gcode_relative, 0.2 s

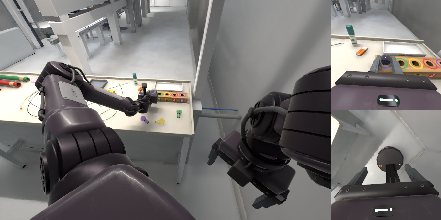R 302 54 243, 0 0 -100, 0 -100 0, 110. L 494 665 55, 72 63 -30, 66 -75 0, 30. Camera 105 66 585, 46 55 -70, 77 -64 0

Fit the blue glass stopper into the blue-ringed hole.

T1 G91 G1 X0.4 Y-0.1 Z-0.1
T2 G91 G1 X0.6 Y0.0 Z-0.3 A0.0 B0.0 C0.0 S45.3
